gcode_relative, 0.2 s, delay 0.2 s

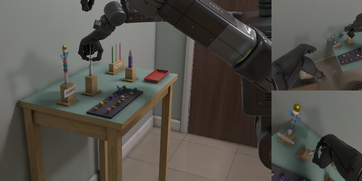R 665 -199 126, 0 0 -100, 99 -17 0, 5, tips 17 32 106, 19 59 108, 6 45 67, -10 42 59, -22 40 54. L 502 54 377, 0 0 -100, -100 0 0, 96, tips 15 12 123, 21 -106 124, 4 -106 125, -13 -107 122, -28 -104 102. Camera 155 1012 507, 24 -90 -36, -96 -26 1

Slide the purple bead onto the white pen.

T1 G91 G1 X0.0 Y0.0 Z0.0 A0.0 B0.0 C0.0 S14.5
T1 M100 (thumb) 0.0 1.7 0.2
T1 M100 (middle) 0.0 0.0 2.0
